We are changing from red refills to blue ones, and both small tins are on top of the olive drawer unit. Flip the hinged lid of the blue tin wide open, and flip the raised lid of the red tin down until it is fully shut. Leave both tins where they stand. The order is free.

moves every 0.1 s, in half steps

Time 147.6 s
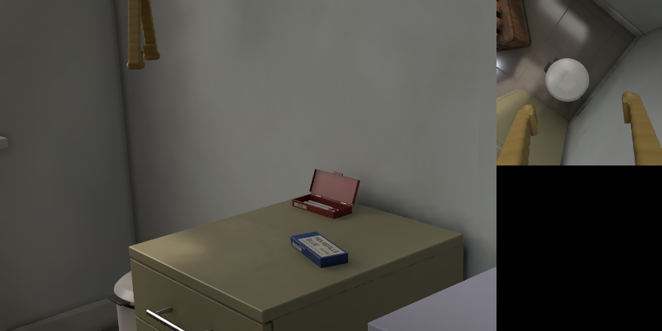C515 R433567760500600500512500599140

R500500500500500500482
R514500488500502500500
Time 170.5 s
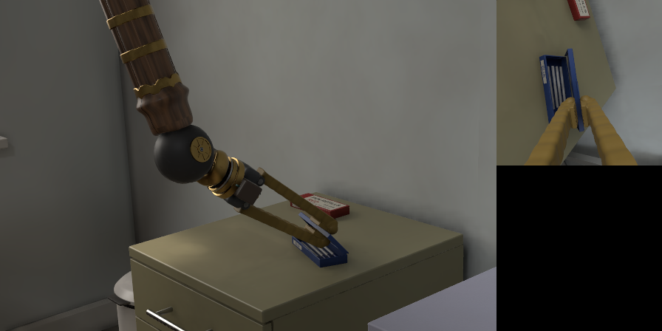C515 R529625601570558541557419517003

R508496506491498529500
R510494505489500533500
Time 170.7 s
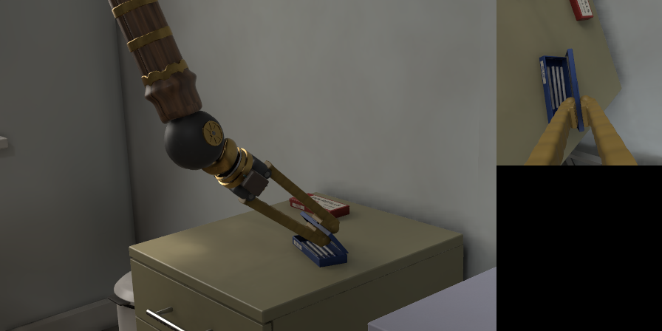C515 R530625601563566540565427520003

R508494503490500531500
R508494503488500526500
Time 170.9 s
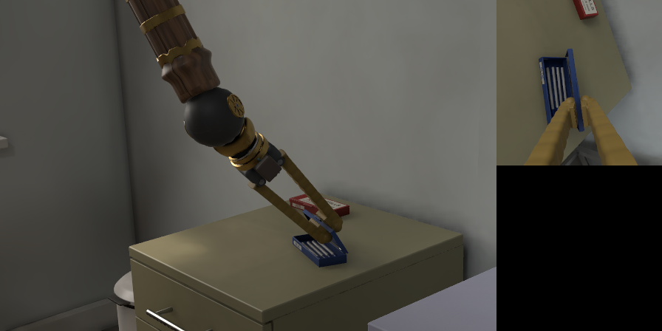C515 R531624602555575537573436523003

R508494503491500524500
R508496503490502522500
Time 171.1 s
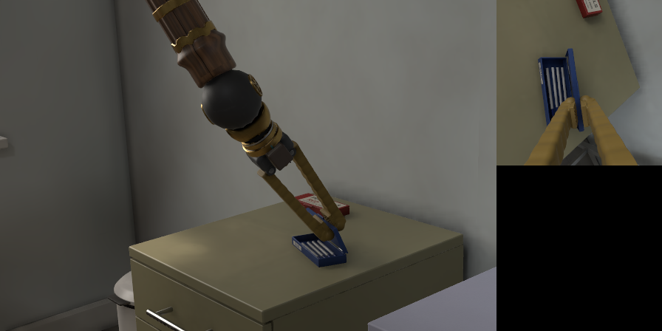C515 R532624602547581534579444525003

R510496502490500522500
R510496505493500522500
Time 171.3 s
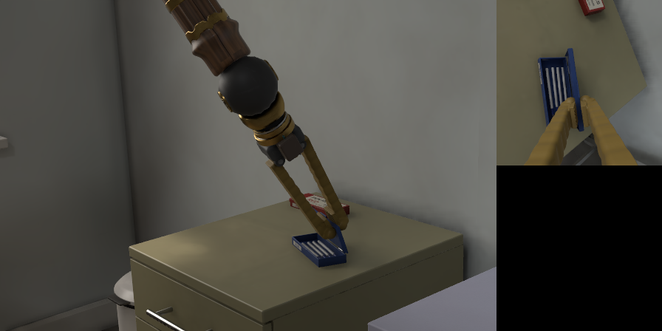C515 R533623602540586531583451527003

R508498503491500524500
R508498503490500525500
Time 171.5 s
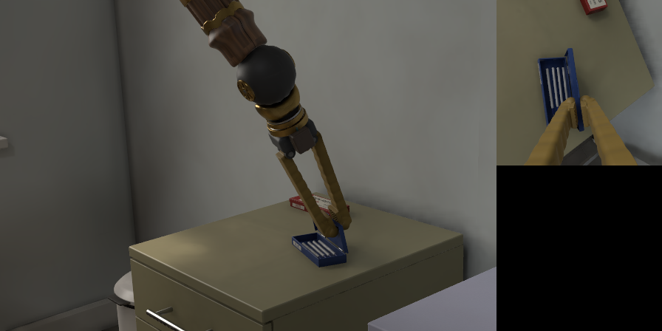C515 R534623603532590529587460528003

R508500503488500529500
R511500504488500532500
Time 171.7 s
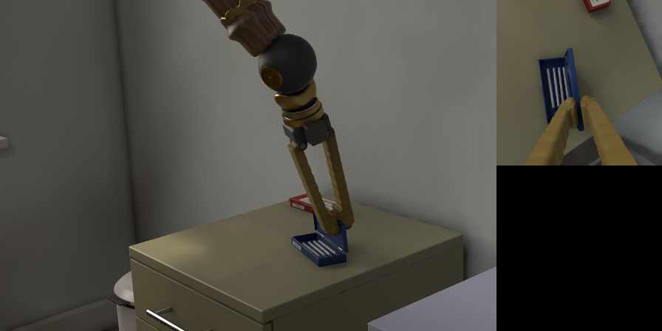C515 R535623603522594525591471530003

R513502502488502532500
R511502504488502532500
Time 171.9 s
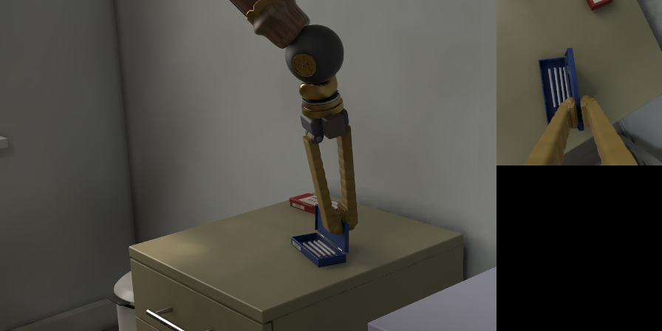C515 R537623603510597521594484530003

R511502504488500532500
R511504504487500530500
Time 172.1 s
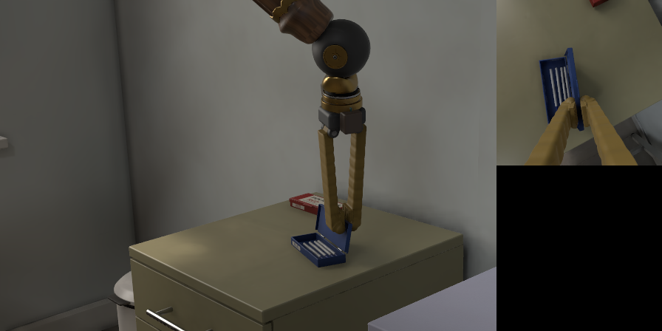C515 R538623604498599516595497531003

R510504505487500530500
R506502500492500521500
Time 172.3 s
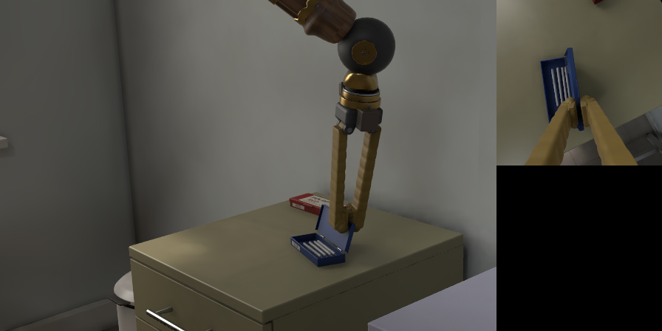C515 R539624604486598511595510531003

R501502502
hold
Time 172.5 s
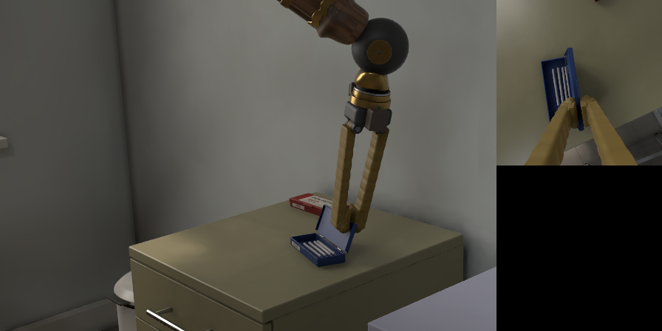C515 R539624604483598510594514530003

hold
R500500500500500500528
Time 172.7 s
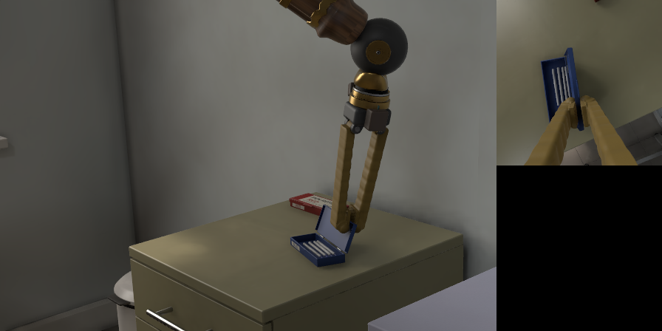C515 R539624604483598510594513530003

hold
hold
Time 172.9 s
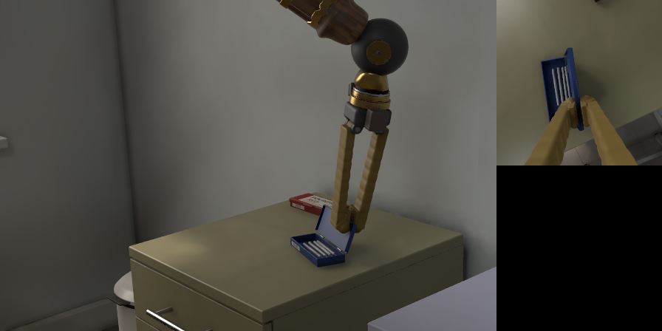C515 R539624604483598510594513530003

hold
hold
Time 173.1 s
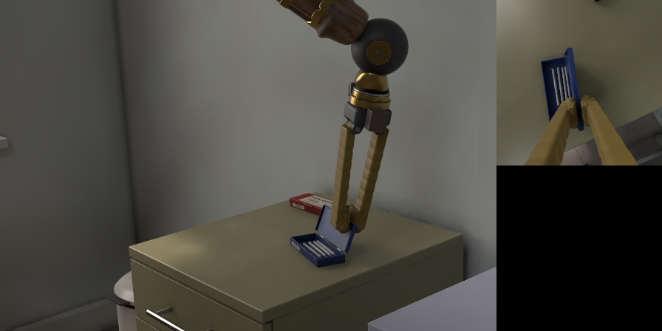C515 R539624604483598510594513530007

hold
hold
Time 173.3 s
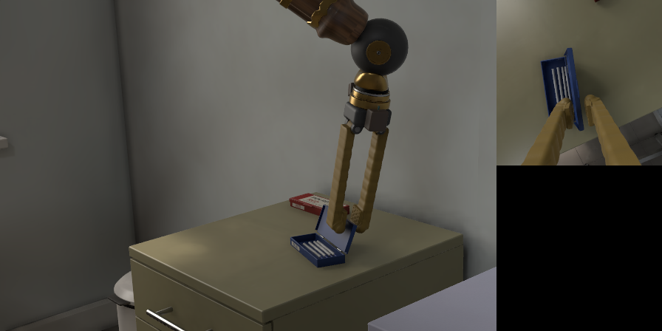C515 R539624604483598510594513530024

hold
R500498500
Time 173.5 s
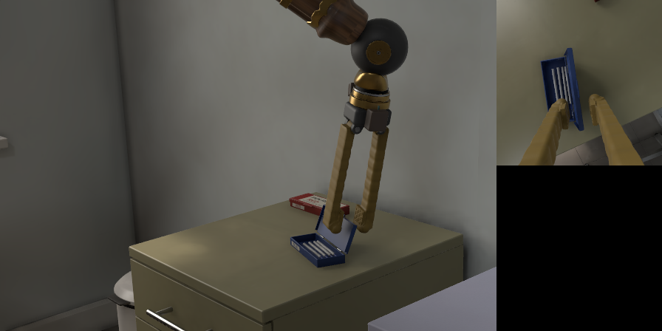C515 R539624604483598510594513530034

R502486499
R506472498
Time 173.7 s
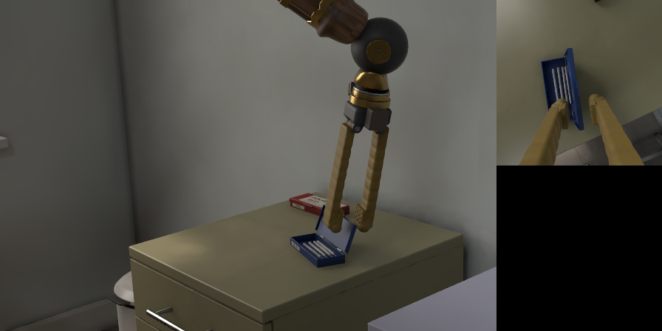C515 R539623604483598510594513530034

R509454495
R509440495500500500540
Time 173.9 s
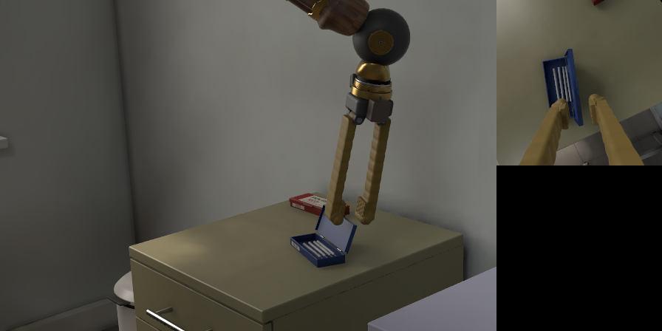C515 R540618604483598510594513530034

R507428496500500500540
R502424499500500500540
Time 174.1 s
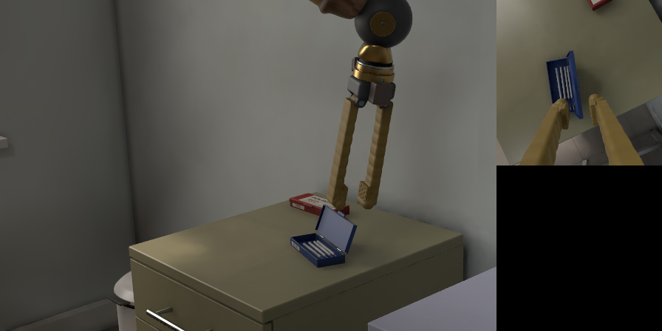C515 R541610603483598510594513530034

R499430498500500500540
R500438500500500500540
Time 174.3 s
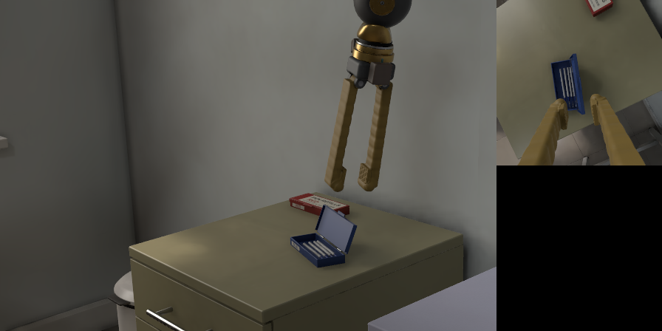C515 R541602603483598510594513530043

R500452500500500500540
R498464501500500500540
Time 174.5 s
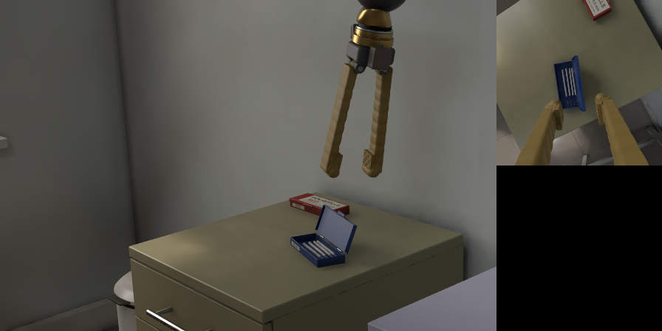C515 R541597603484598510594513530060

R500474500500500500540
R500484500500500500540
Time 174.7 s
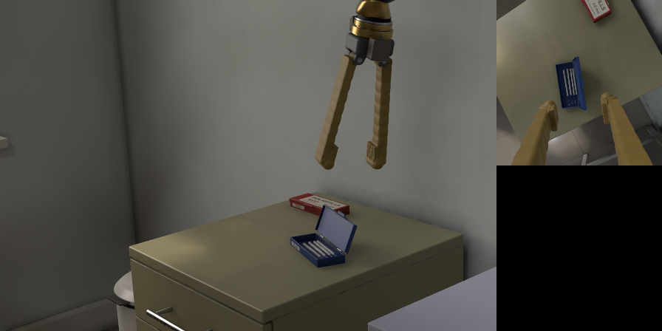C515 R541594603484598510595512530078

R500494500501500502540
R500498500501500502540
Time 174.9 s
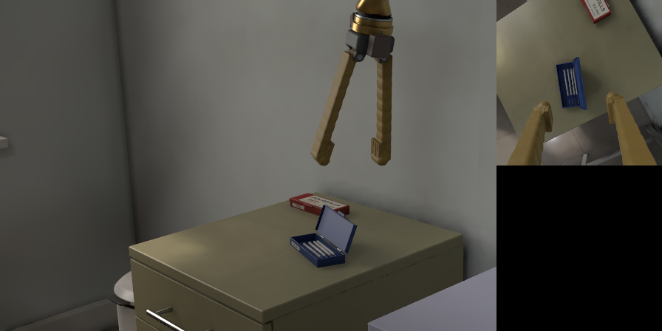C515 R541593603484598510594513530096

R499500498500500500540
R500498500500500500535
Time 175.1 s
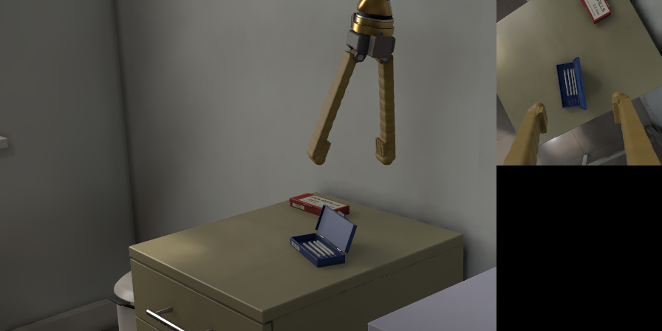C515 R541593603484598510594513530114

hold
hold
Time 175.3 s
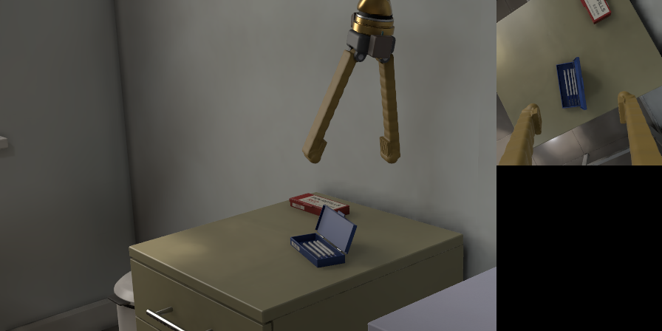C515 R541593603483598511594513530132

hold
hold
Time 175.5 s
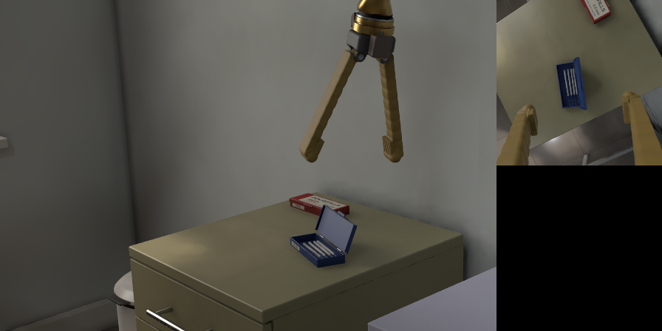C515 R541593603483598511594513530140

hold
hold
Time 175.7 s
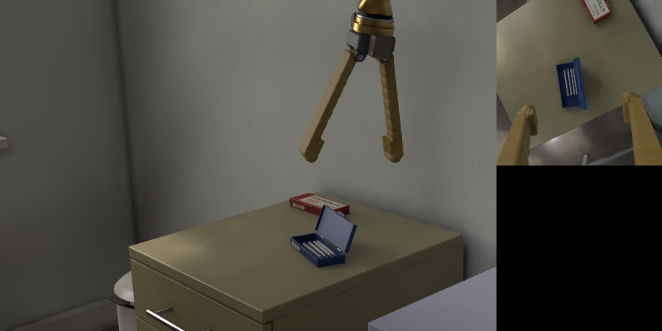C515 R541593603483598511594513530140

hold
hold
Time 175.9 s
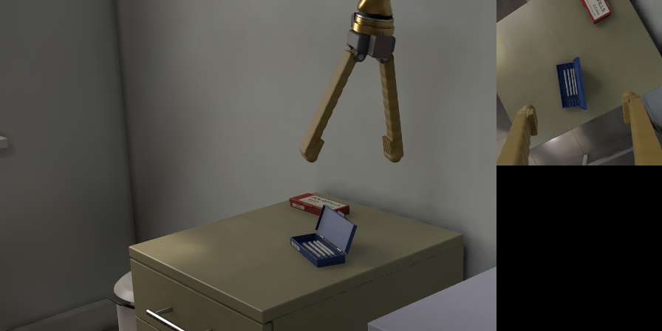C515 R541593603483598511594513530140

hold
hold
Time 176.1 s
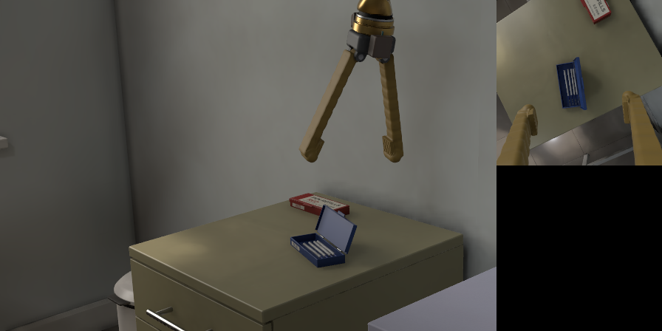C515 R541593603483598511594513530140

done
